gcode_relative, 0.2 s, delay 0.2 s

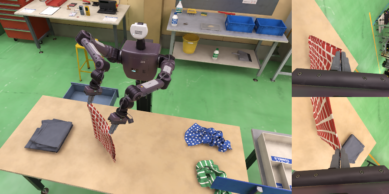R 543 -256 1213, 37 -28 -88, 65 -61 46, 2. L 742 -35 1213, 50 -37 -78, 56 -55 62, 3. Base. Camera 1369 291 2217, -68 -13 -72, -20 98 1

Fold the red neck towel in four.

T1 G91 G1 X3.5 Y-3.4 Z0.0 A-0.4 B0.1 C0.2 S0.0
T2 G91 G1 X1.8 Y-1.6 Z0.6 A-0.4 B0.0 C0.3 S4.5
